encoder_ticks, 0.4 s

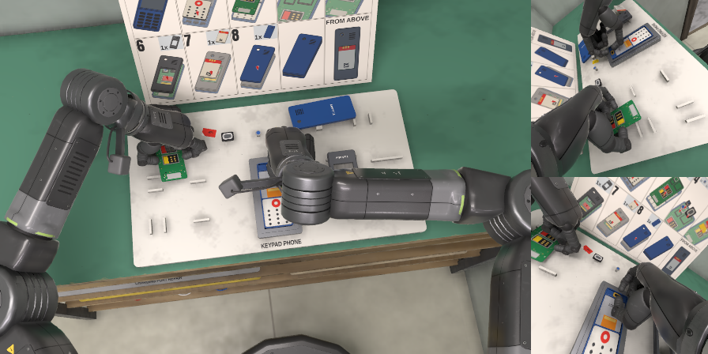R joints 98 23 -86 105 52 -86 89, 542 -4 20, 2 11 -99, 100 -7 1, 2, tips 17 34 106, 19 59 108, 6 43 74, -10 40 66, -21 39 60. L joints 92 33 -70 67 101 -90 -47, 578 175 11, -14 18 -97, -10 98 19, 25, tips 17 -19 107, 16 -74 107, 6 -44 66, -10 -41 59, -22 -40 54. Torso joints 172. Base. Camera 250 44 892, 30 -3 -95, -13 -99 -1
3168,2304,1072,3245,2638,1072,3061,2,17,34,106,19,59,108,6,43,74,-10,40,66,-21,39,60,3091,2419,1257,2813,3195,1029,1513,25,17,-19,107,16,-74,107,6,-44,66,-10,-41,59,-22,-40,54,172,0,0,2048

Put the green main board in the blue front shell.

3168,2305,1072,3245,2638,1072,3061,2,17,34,106,19,59,108,6,43,74,-10,40,66,-21,39,60,3092,2404,1257,2802,3196,1020,1482,20,17,-22,106,17,-70,106,6,-44,66,-10,-41,60,-21,-40,54,172,0,0,2048
